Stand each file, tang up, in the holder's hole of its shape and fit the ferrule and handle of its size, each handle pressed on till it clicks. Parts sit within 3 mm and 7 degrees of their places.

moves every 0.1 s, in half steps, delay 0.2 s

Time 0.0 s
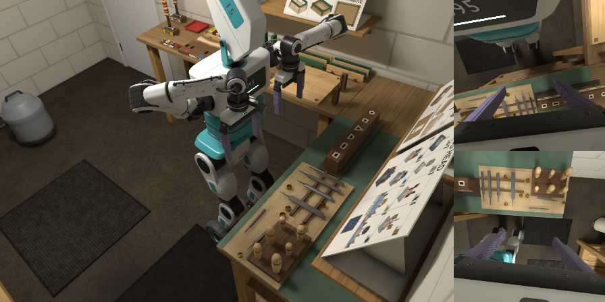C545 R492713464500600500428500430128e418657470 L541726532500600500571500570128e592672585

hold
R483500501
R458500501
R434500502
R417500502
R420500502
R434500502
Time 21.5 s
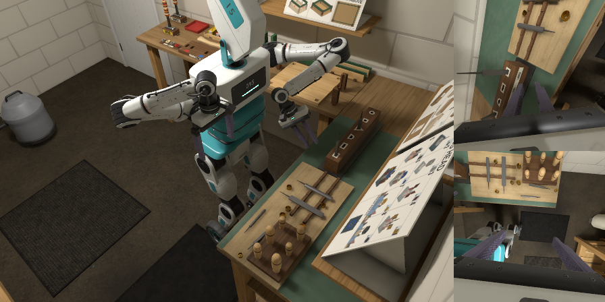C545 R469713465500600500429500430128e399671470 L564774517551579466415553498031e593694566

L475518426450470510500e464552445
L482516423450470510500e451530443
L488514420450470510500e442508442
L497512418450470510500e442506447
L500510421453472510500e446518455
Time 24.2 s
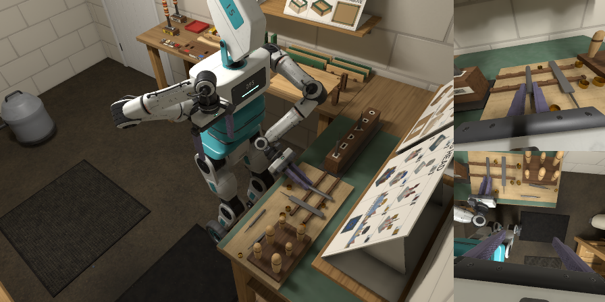C545 R469713465500600500429500430128e399671470 L557790476568544441434500425017e568719541

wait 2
L504472501502500501500
L513444502506500506500
L539430507515500517500
L564428512524498525500
L578426513528498530500e585412585
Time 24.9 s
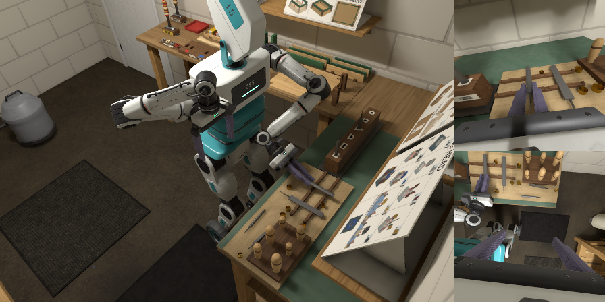C545 R469713465500600500429500430128e399671470 L560781477565552444434500425017e576710545

L582428514530500534500
L579426514532500535500
L581426515532500535500
L581424515530500534500
L580426520532500535500
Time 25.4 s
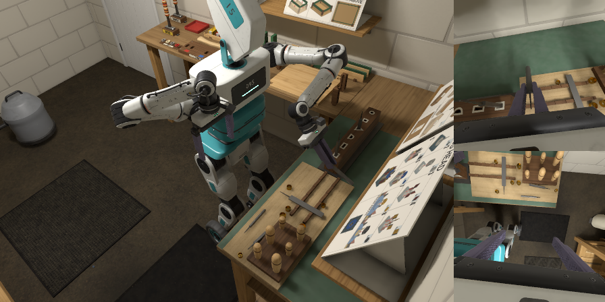C545 R469713465500600500429500430128e399671470 L582760481542583464435501424017e593692568

L575432535533500537500
L570442554534500539500
L562458577536500540500
L550474595537502542500
L537492611537502539500
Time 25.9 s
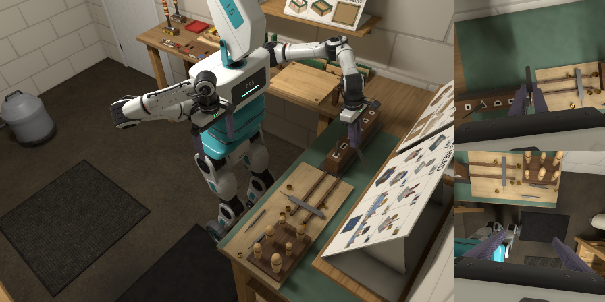C545 R469713465500600500429500430128e399671470 L602743493506600494435499424017e594688572

L526504620534500535500e511500517
L523508621532500531500e511492524
L519510609529500529500e507494519
L513520578522500522500e505500511
L508526546514500512500e504502505
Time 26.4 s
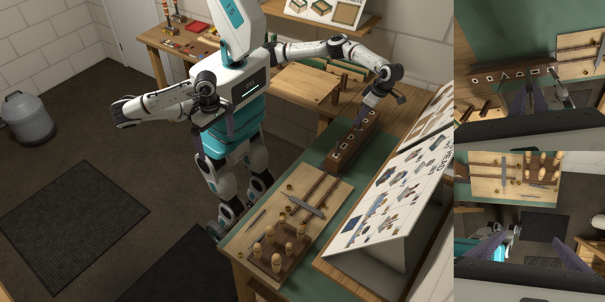C545 R469713465500600500429500430128e399671470 L609743524472593523434499425017e596688576

L504520519
L501508506
hold
L500500500500500500500
hold
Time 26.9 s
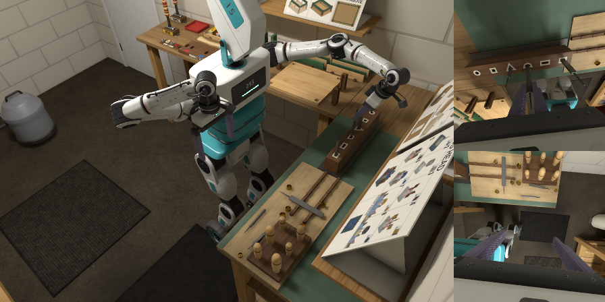C545 R469713465500600500429500430128e399671470 L610747530467590529434500425017e597689577

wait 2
L500502500
L500506500
L499510502
L499510502
L500508500
L500508500
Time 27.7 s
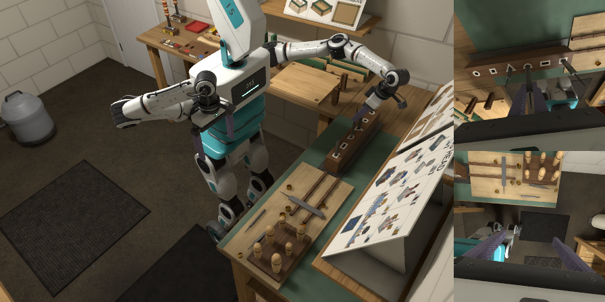C545 R469713465500600500429500430128e399671470 L610749530467590529434500425017e597690578

L500508500
hold
hold
hold
L500522500
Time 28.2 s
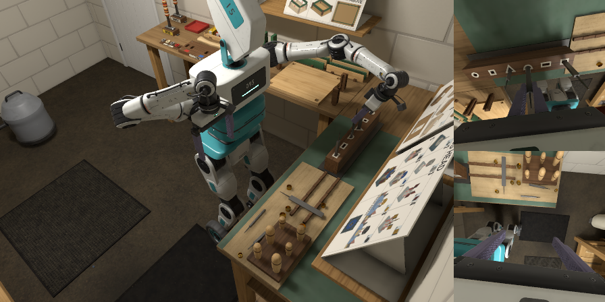C545 R469713465500600500429500430128e399671470 L610751530467590529434500425017e598690578

L500546500
L501556498
L501554498
L500544500
L502532501500500500511
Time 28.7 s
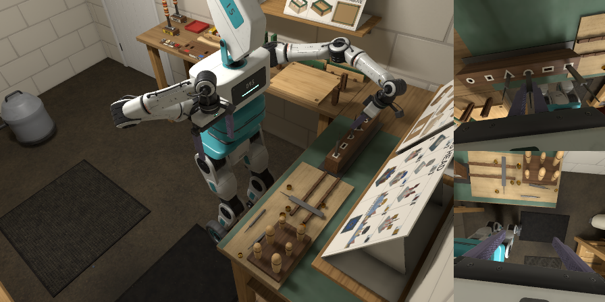C545 R469713465500600500429500430128e399671470 L610762530467590529434500425017e599695578

L500516500
hold
hold
hold
hold
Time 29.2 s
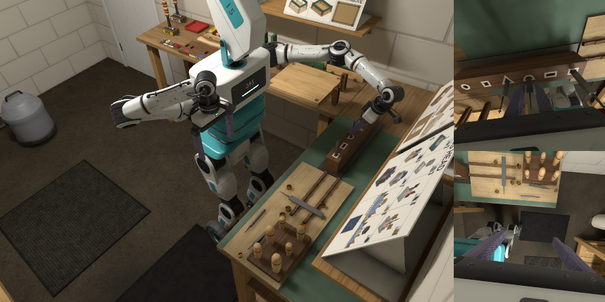C545 R469713465500600500429500430128e399671470 L610766530467590529434500425028e599697578

hold
hold
L500472500
L497444501
L479436506
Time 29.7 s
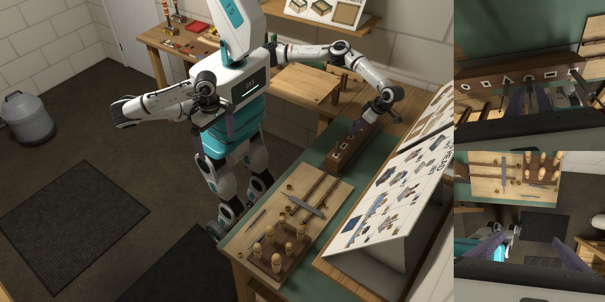C545 R469713465500600500429500430128e399671470 L610764531467590529434500425028e599696578

L457446517
L428470529e510464557
L402492536
L389502541
L389504541
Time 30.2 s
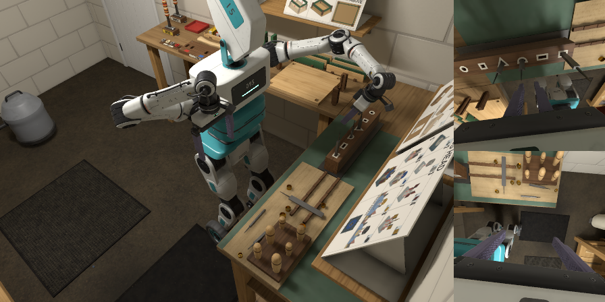C545 R469713465500600500429500430128e399671470 L595753536468590529434501425028e601688590

L395504538
L406504533
L427502526
L449502519
L473502508
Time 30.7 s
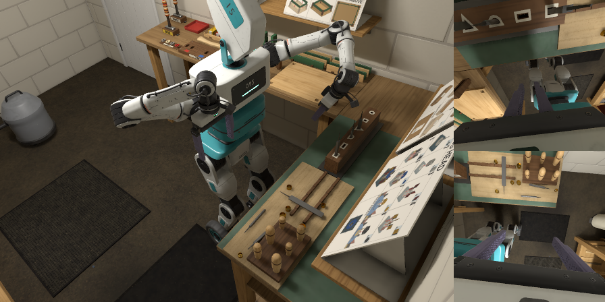C545 R469713465500600500429500430128e399671470 L569754546468590529434501425028e602686600

hold
hold
L500500500
hold
B500500496
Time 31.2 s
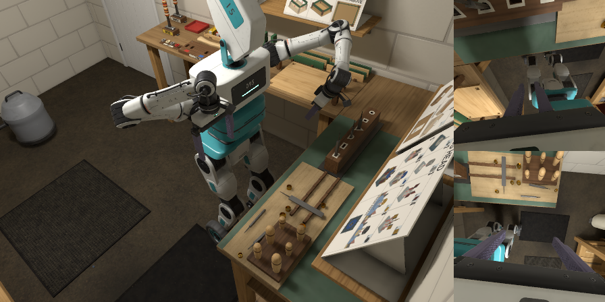C545 R469713465500600500429500430128e399671470 L565754547467590529434500425028e602686601

B500500489
B500500481
B500500473
L498500499 B500500465
R498500499 B500500458
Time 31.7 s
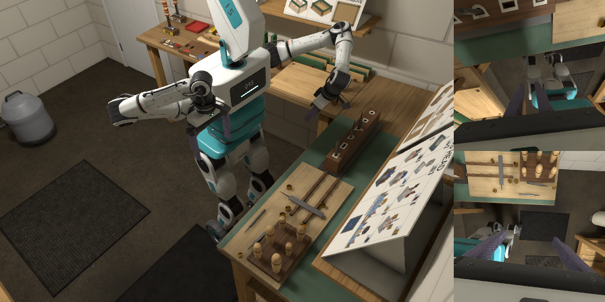C545 R463713465500600500425500434128e393671474 L564754542469590531430500428028e603686594

B500500452
R497500501500502500500 B500500446
B500500440
B500500435
B500500431
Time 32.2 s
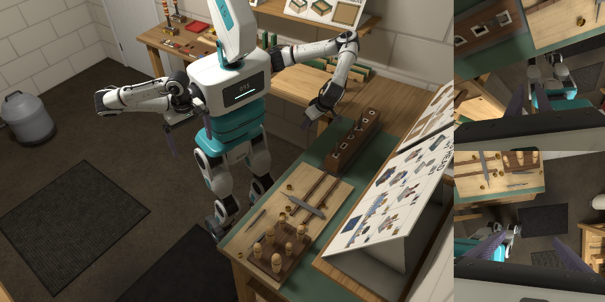C545 R442713470500600500413500450128e376671492 L556754526475590536418500443028e605686569

B500500427
L498500499 B500500423
B500500420
B500500419
B500500418
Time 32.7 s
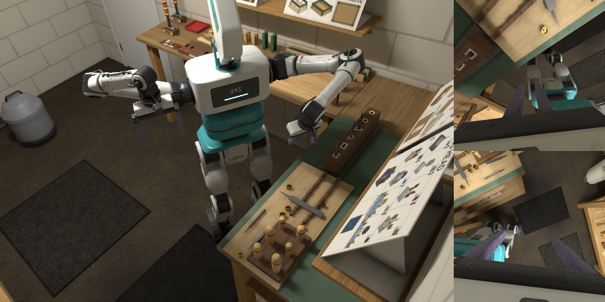C545 R415713484500600500403500476128e357671524 L539754505486590542405500469028e598686532

B500500418
B500500419
B500500421
B500500422
B500500425
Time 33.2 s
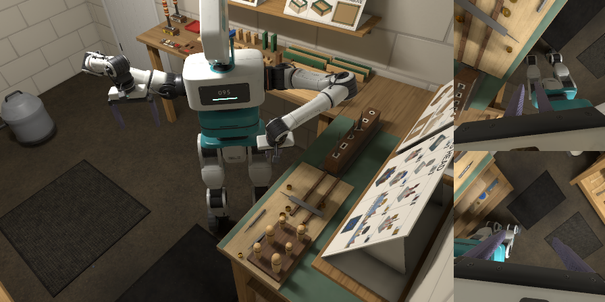C545 R390713507500600500400500508128e347671563 L515754489500590544400500500028e579686497

B500500429
B500500433
B500500438
B500500444
B500500450
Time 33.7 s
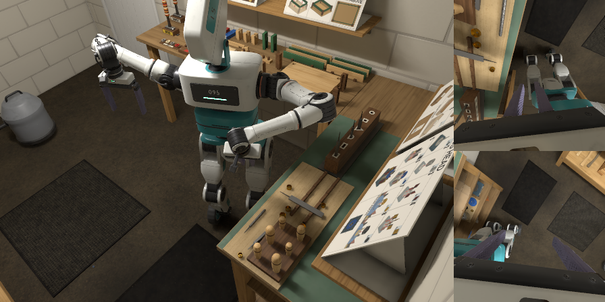C545 R375713533500600500406500534128e349671598 L491754482512590543403500526028e555686472

L503500499 B500500456
R501500498 B500500463
B500500470
B500500478
B500500486
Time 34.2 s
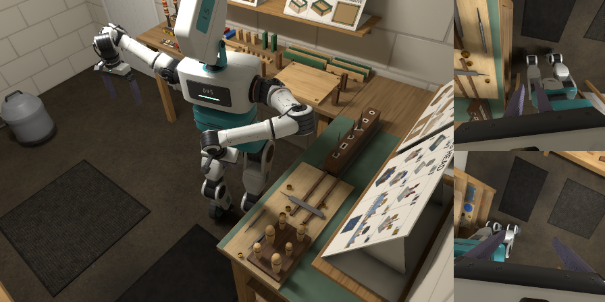C545 R370713549500600500412500548128e355671618 L476754481518590540409500541028e538686461

R501500498 B500500494
B504500499
B512500500
B523500500
B533500500
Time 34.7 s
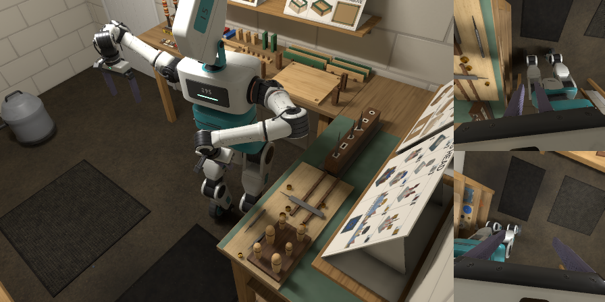C545 R369712550500600500414500551128e355671619 L473754479519590539410500544028e535686458

L499502497 B542500500
B550500500
B556500500
B561500500
B564500500
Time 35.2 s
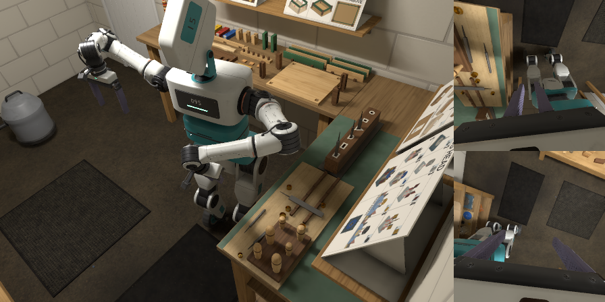C545 R357713529500600500414500551128e343671598 L461754458519590539410500543028e523686437

B566500500
B567500500
R500500500500498500500 B566500500
B562500500
B558500500
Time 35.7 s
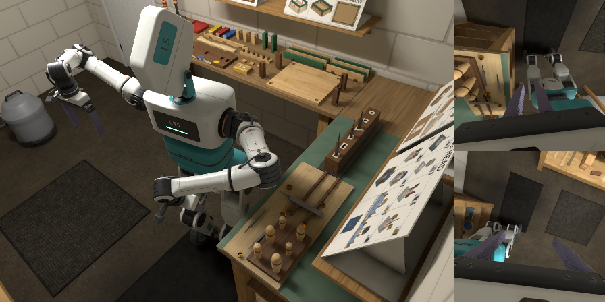C545 R338713497500600500413500550128e325671566 L443754426519590540410500543028e504686405

B552500500
B545500500
B536500500
B527500500
B517500500
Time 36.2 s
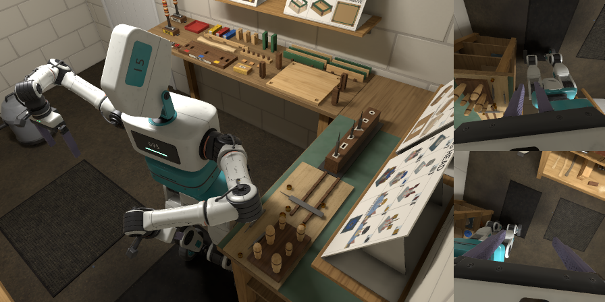C545 R324713473500600500413500550128e311671543 L429754402519590540410500543028e491686382

B507500501
B501500507
B499500521
B500500537
R501500496 B501500550
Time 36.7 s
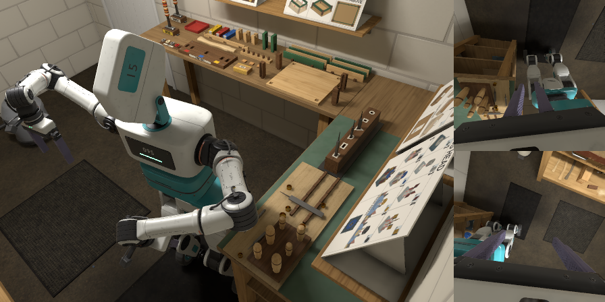C545 R323713467500600500412500547128e308671536 L429754399518590540409500541028e492686380

L501500498 B501500560
L503500499500498500500 B500500566
B500500568
B500500566
B500500561
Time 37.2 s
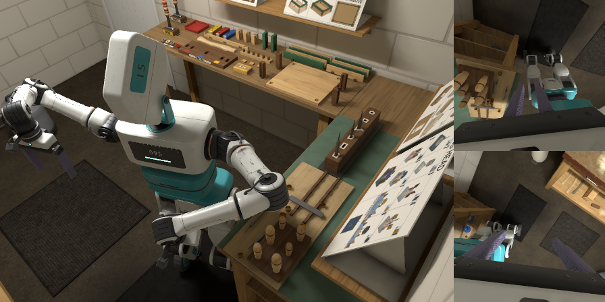C545 R332713443500600500403500526128e301671507 L451754402508590543402500518028e516686397

B500500551
B500500538
Le494490501 B500500523
L497500501
R496500502 L496498499
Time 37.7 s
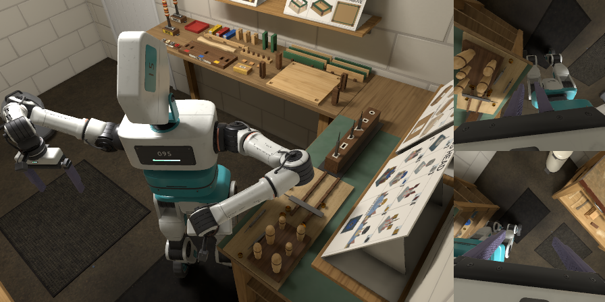C545 R342713427500600500400500509128e300671484 L466754407500590544400500501028e531685414

hold
R500500500 L500500500500502500500
hold
hold
hold
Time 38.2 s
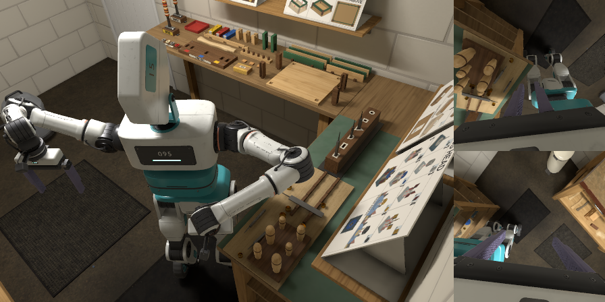C545 R341713427500600500400500509128e300671485 L466754407501590544400500502028e530685413

L501502503504510508495
L503504507508522517500
L507506512512532525500
L508508517513538530500
L508510517514540533500
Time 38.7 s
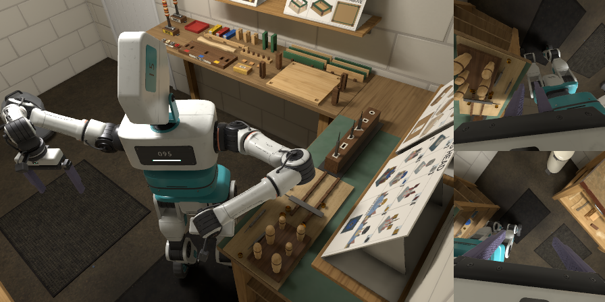C545 R341713427500600500400500509128e300671485 L466755408498587549402488516023e532688413

L511512519514542536500
L516516520513542535500
L517518521512542537500
L518520524512542537500
L520522528513542535500
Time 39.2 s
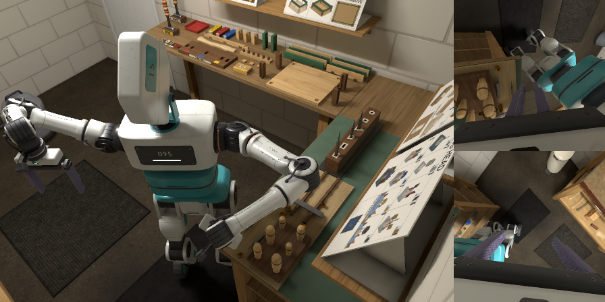C545 R341713427500600500400500509128e300671485 L470759414491578561425454548023e537698415

L522522529513542535500e509528504
L522520529513542535500e508522506
L520518528513542535500
L521512526514542536500
L521508523514542536500
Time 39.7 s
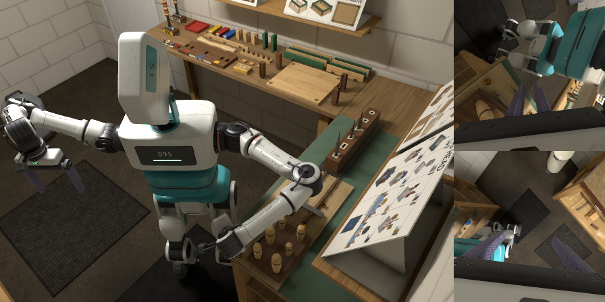C545 R341713427500600500400500509128e301672485 L475764421494568573469429563023e539706416

L519508522514544533500
L514506519514544533500
L513504516514544533500e481508485
Re498494499 L514506514514542533500e478486483
L513508513514542533500e476476479
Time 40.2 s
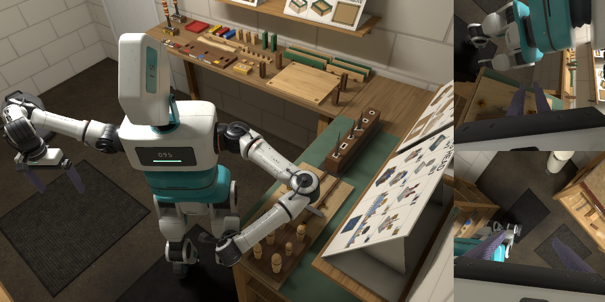C545 R341712427500600500400500509128e300671485 L480766427505557582520419555023e537712414

L513508513513544535500e472472481
L514508512513544535500e472478481
L514512512513542535500e478492486
L516514513514542536500e482500488
L518516512516542534500e482504491
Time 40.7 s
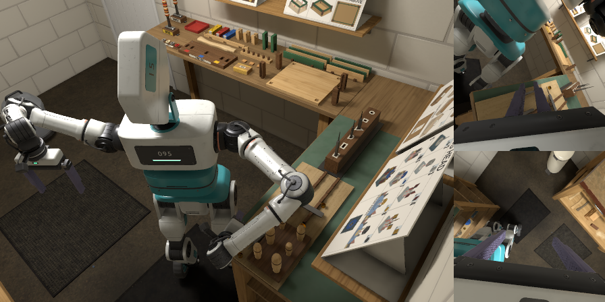C545 R341713427500600500400500509128e300671485 L484769431522550583563427527023e530707409

L517518511514542533500e479496488
L517518511514542533500e487502491
L518518509514542536500e492508494
L519524511517542535500e486500493
L519524511517542533500e484500492
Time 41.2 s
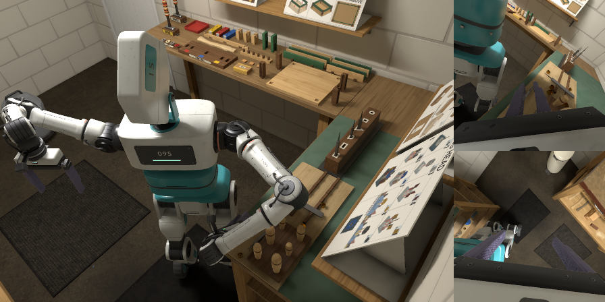C545 R341712427500600500400500509128e300670485 L489773434538549578587452487023e526708406

L518520509517542533500
L518520509518542534500
L516520508518540531500e493504496
L514520507516536527500e492494494
L511516505512528522500e495498497
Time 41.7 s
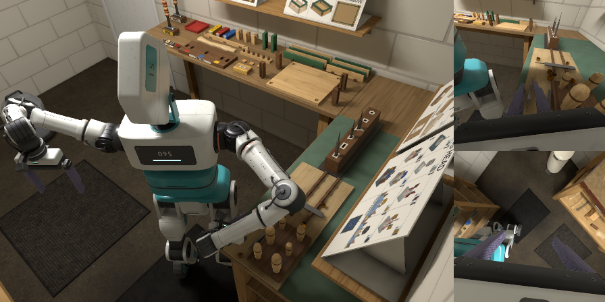C545 R341712427500600500400500509128e300671485 L494780437552551569584486447023e523710405

L507512504509518516500
L503504502504510508500
L502500501
L500500500
hold
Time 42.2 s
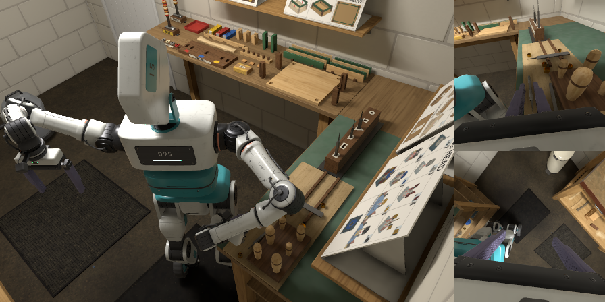C545 R341713427500600500400500509128e300671485 L496782438556553563575500434023e523710404

hold
L500520500
L500538500500498500500
L500540500
L500534500
L500522500
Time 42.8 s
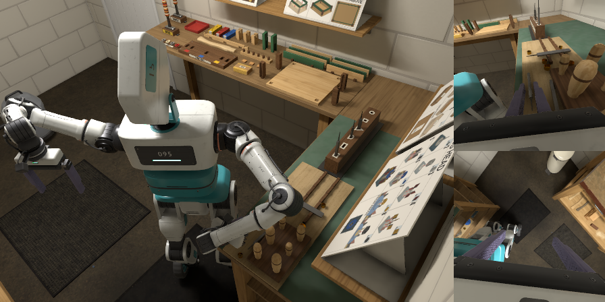C545 R341713427500600500400500509128e300671485 L496788438556553564576500435023e522714404

hold
hold
L500500500500500500477
hold
hold
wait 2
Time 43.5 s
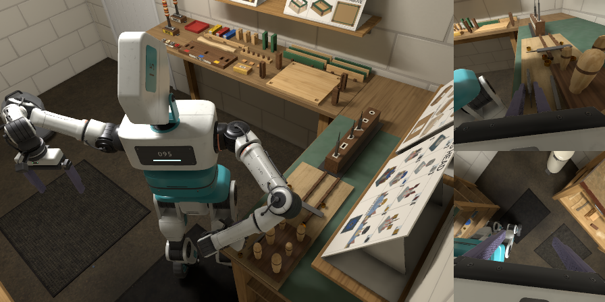C545 R341713427500600500400500509128e300671485 L495791438556553564576500435023e521716404

hold
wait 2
L500470500
L500436500e514460504
Re500498500 L500408500e519442508
L500394500e515426510
